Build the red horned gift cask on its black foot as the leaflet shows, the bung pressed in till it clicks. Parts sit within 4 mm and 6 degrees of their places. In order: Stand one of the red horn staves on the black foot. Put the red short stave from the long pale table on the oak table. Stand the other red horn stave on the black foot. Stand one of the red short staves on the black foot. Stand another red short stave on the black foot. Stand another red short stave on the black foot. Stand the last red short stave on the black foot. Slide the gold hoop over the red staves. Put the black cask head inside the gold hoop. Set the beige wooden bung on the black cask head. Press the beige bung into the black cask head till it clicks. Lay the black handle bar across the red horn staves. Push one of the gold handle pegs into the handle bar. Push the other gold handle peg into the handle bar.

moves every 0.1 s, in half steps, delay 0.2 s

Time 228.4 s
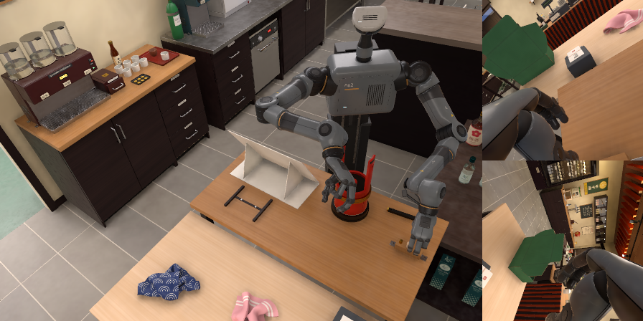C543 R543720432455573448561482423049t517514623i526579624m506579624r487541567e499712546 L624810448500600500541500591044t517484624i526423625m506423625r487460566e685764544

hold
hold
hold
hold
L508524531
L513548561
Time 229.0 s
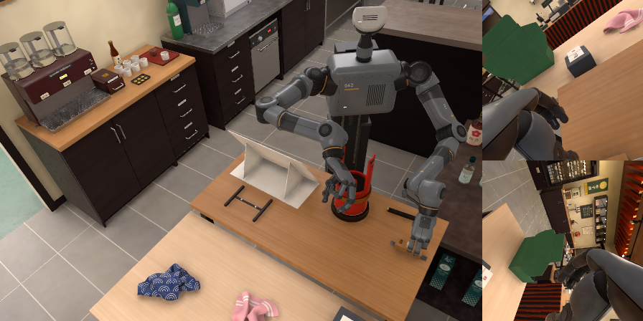C543 R543721432455573448561482423049t517514623i526579624m506579624r487541567e499712546 L624811448500600500541500591044t517484624i526423625m506423625r487460566e685764544

L513556555498500501500
L508550531
L502546512
L498538501
L499520498
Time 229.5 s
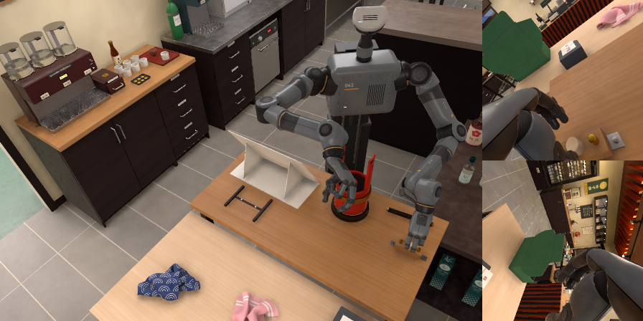C543 R544721432455573448561482423049t517514623i526579624m506579624r487541567e499712546 L626820457500600499541501591045t517484624i526423625m506423625r487460566e689770553

hold
hold
hold
hold
hold
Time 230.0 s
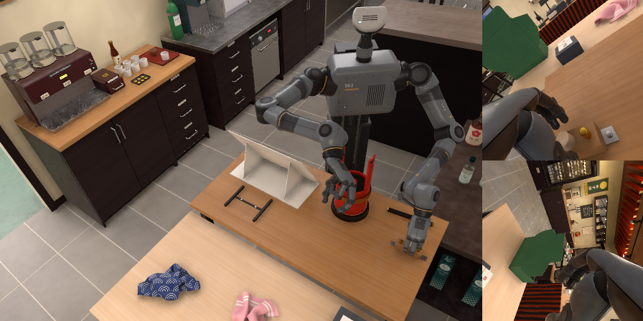C543 R543721432455573448561482423049t517514623i526579624m506579624r487541567e499712546 L626826458500600499541501591045t517484624i526423625m506423625r487460566e688772554

hold
hold
hold
Lt500496500i500504500m500503500
Lt500494500i499506500m500505500
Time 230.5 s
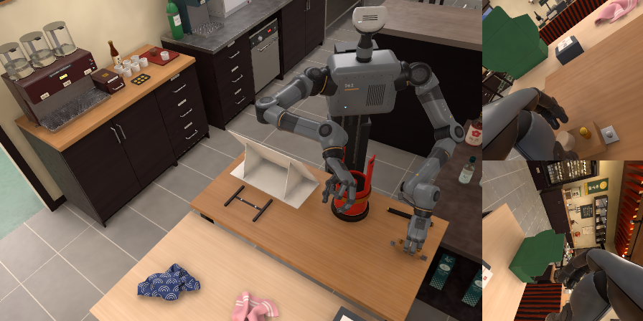C543 R543721432455573448561482423049t517514623i526579624m506579624r487541567e499712546 L626826458500600499541501591045t517484624i526423625m506423625r487460566e688772554

L498500501i499507500m500505500
Lt500495500i499507500m500505500
Lt500496500i499507500m500505500
Lt500496500i499507500m500505500
Lt500495500i499507500m500505500
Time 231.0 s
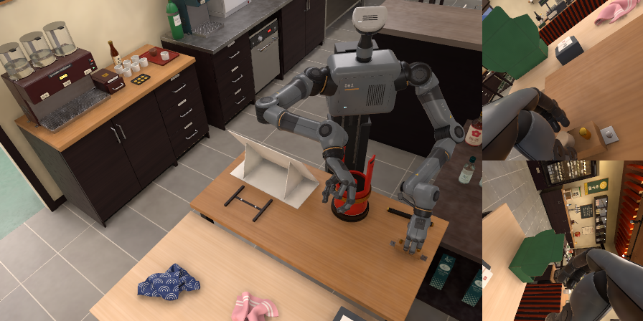C543 R543721432455573448561482423049t517514623i526579624m506579624r487541567e499712546 L626826458500600499541501591031t517477624i525432625m506429625r487460566e688772554

Lt500495500i499507500m500505500
Lt500495500i499507500m500505500
Lt500500499i499508499m500505500
Li500502499m500506500
Lt501490498i500506498m500503499
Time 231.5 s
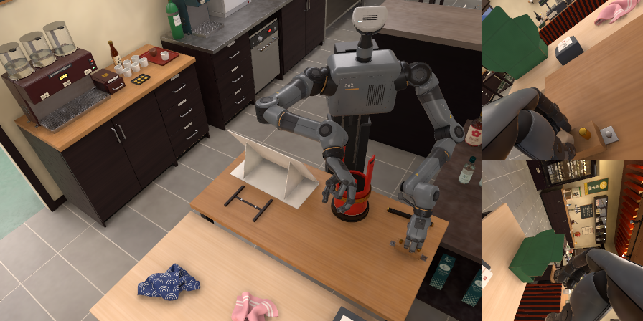C543 R543721432455573448561482423049t517514623i526579624m506579624r487541567e499712546 L626826458500600499541501591017t517473624i525441626m506437625r487460566e688772554

Lt503474493i499511496m500507496r500500498
Lt504465487i499516493m500512493r500500497
Lt503473490i499514494m500511494
Li499515494r500500497
Lm500512494r500500497
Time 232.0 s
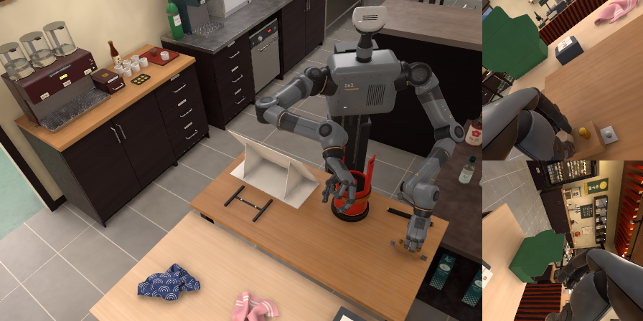C543 R543721432455573448561482423049t517514623i526579624m506579624r487541567e499712546 L626826458500600499541501591013t517470623i524443625m506438625r487460564e688772554

Lt503474490m500513494
Lt503473490i499515494r500500497
L502498499t503472489i499516493
L502488499m500514493r500499497
L502476499t503471489
L502464499t504468486i499518492m500516492r500499498
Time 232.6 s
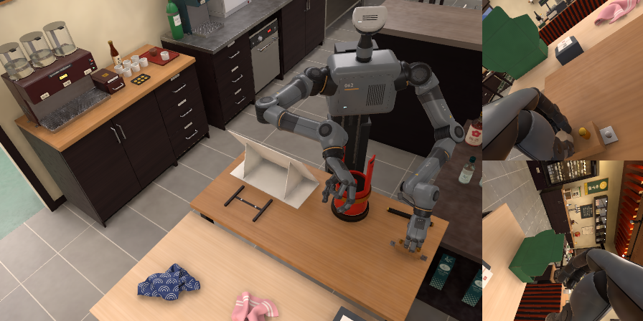C543 R543721432455573448561482423049t517514623i526579624m506579624r487540567e499712546 L626826458500600499541501591013t517470623i524443625m506438625r487460560e688772554

L497458499t505466485m500517491r500499499
L479456494r500499499
L457452490r500499499
L437446493
L423438495
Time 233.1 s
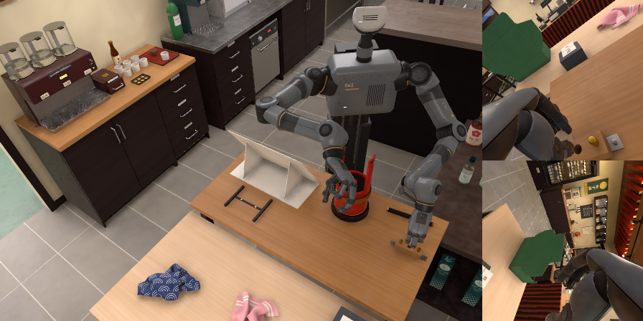C543 R544721432455573448561482423049t517514623i526579624m506579624r487541567e499712546 L624817457500600499541501591012t516469623i524444625m506438624r487458557e689770552

L416434499
L414432506e454478460
L414432512503504497500
L415430516505506496500
L417432524505508496500
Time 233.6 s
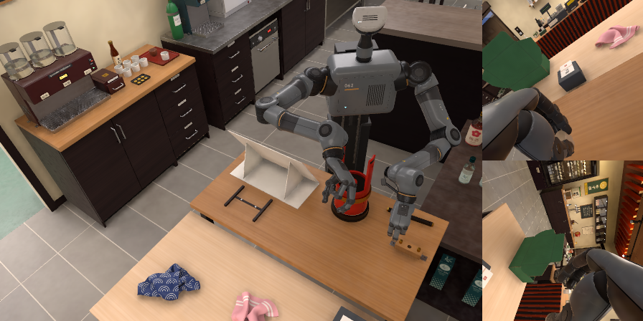C543 R543721432455573448561482423049t517514623i526579624m506579624r487540567e499712546 L603800457500600499541501591012t516469623i524445625m506437624r486457556e677765542

L420432533506510494500
L424432545506512494500
L431434553507512496500
L441438567507510496500
L452444580506508498500
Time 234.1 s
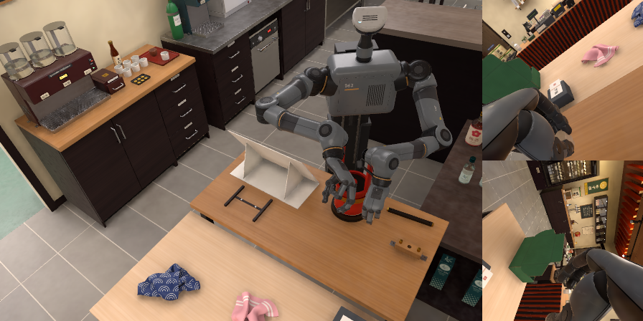C543 R543721432455573448561482423049t517514623i526579624m506579624r487541567e499712546 L581781465505600504548494587011t516469623i524445624m506437624r486457556e662757533

L468456592503508501500
L486468601501506502500
L504486606501504502500m500519490e517526515
L519502607499502503500e531534524
L530520602497498503500e538544534
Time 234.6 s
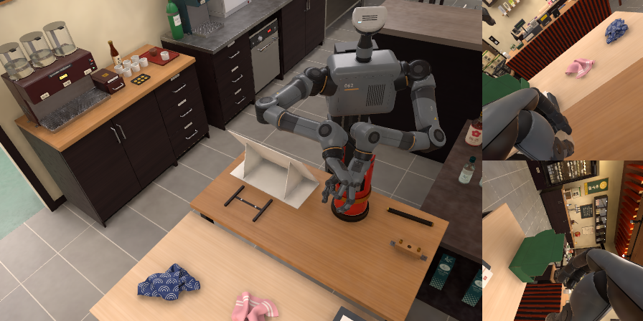C543 R543721432455573448561482423049t517514623i526579624m506579624r487541567e499712546 L570768485507600507555491583011t516469623i524446624m506437624r486457556e657757533

L536534589497494503500e544546539
L537546572497492503500
L531552553495490504500
L526554536495490504500
L520548523497494503500
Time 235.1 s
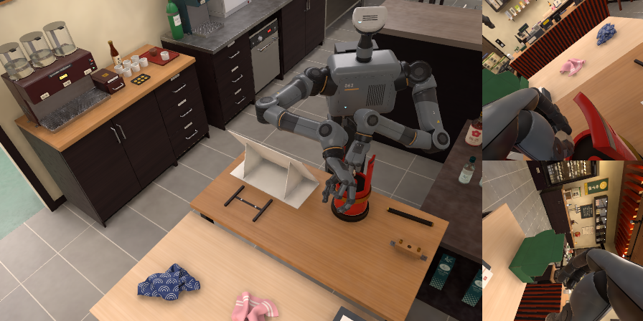C543 R543721432455573448561482423049t517514623i526579624m506579624r487541567e499712546 L576772512503600503553496584011t516469623i524446624m506438624r486457556e668768542

L510530512
hold
hold
hold
R506522519502498499500e487500512 L500500500500498500500
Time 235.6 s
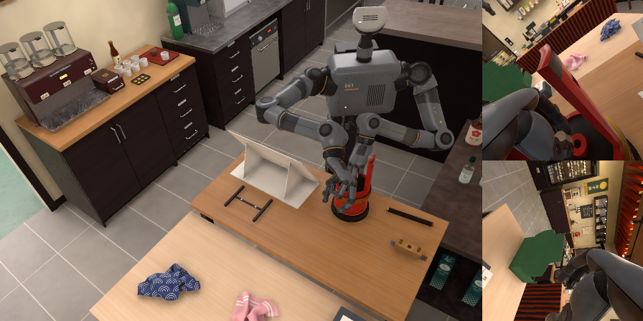C543 R544721432455573448561482423049t517514623i526579624m506579624r487540567e499712546 L581783519500600500549500587011t516469623i524445624m506438624r486457556e675773549

R514546539508496498500
R515564548518492492500 Lt507466485i499515493
R513572548529488487500
R510582553534486483500
R510590560534486481500
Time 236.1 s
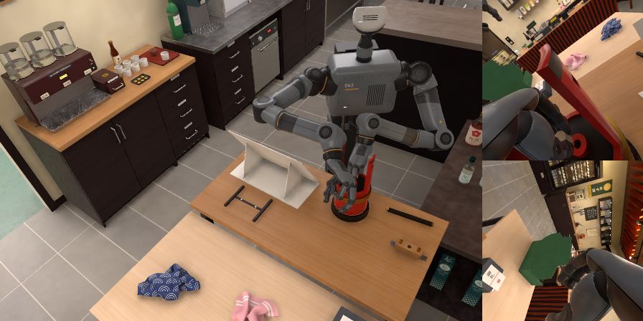C543 R546730439459577451563485424049t517514623i526579624m506579624r487541567e495713550 L581783519500600500548500588011t516469623i524445624m506437624r486457556e675773549

R510592564534488481500
R507592569534488481500e478510530
R506588573531488480500e475508535
R505586576529488478500e474510537
R502586579526488477500e475510539
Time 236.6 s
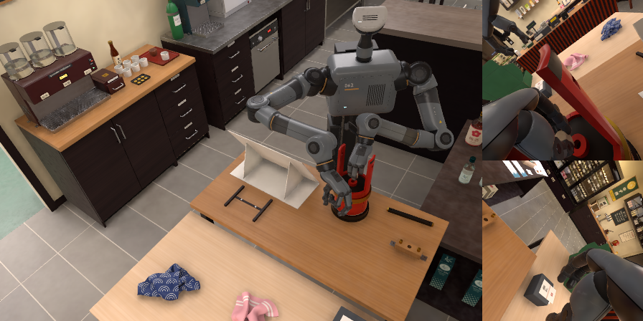C543 R549755456479594474571497430049t517514623i526579624m506579624r487541567e489717558 L581783518500600500548500588012t516469623i524445624m506438624r486457556e675773549

R499582582526488475500 L500498500
R495578583527488473500
R495576583526488471500
R495572577522486470500
R495568564520486471500
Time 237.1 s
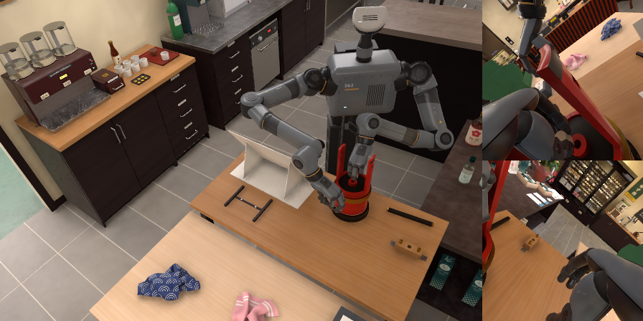C543 R550779479503600498579497438049t517514623i526579624m506579624r487541567e482719569 L581783519500600500548500588012t516469623i524445624m506438624r486457556e675773549

R495568550517488474500
R498564534514490479500
R500538519508494487500
R500512506
hold
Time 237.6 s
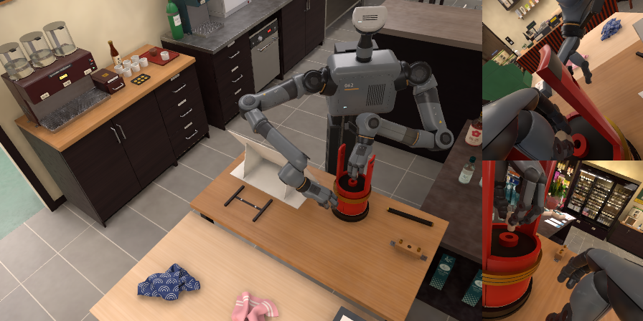C543 R550797496527595517583486447049t517514623i526579624m506579624r487541567e481728575 L581783519500600500548500588012t516469623i524445624m506438624r486457556e675773549

hold
L498504501501502496500
L494508502504504492500
L492510502506504492500
L492510502504504492500
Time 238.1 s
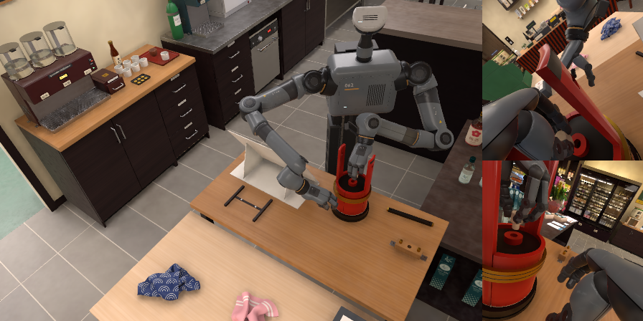C543 R551799497528594518583485447049t517514623i526579624m506579624r487541567e481729575 L581783519502600500548499587012t516469623i524445624m506438624r486457556e675773548

L496508501503504495500
L500506500
L500506500500500500500
L500506500
L497504499
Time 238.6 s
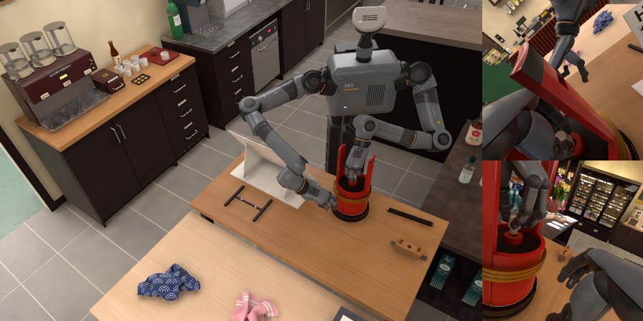C543 R550799497528594518583485447049t517514623i526579624m506579624r487540567e481729575 L580785519507600503551493586012t516469623i524445624m506438624r486457556e672772547

L496502499
L495502497
L497504497
L500504500496500508500
L505504503494500514500
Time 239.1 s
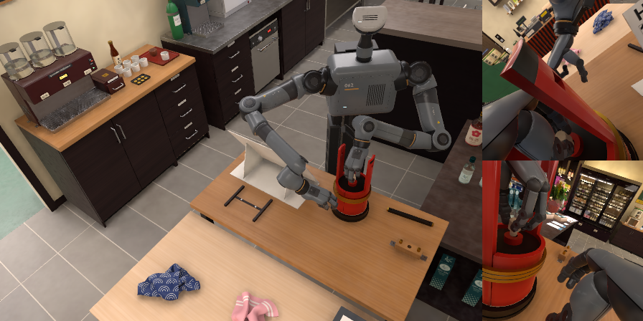C543 R550799497528594518583485447049t517514623i526579624m506579624r487541567e481729575 L579786519507600503551493586012t516469623i524445624m506438624r486457556e672772547

L509504503494500514500
L509504503493500513500t506468485i499512495m500520489
L505506503
L503508501
Lt503469486
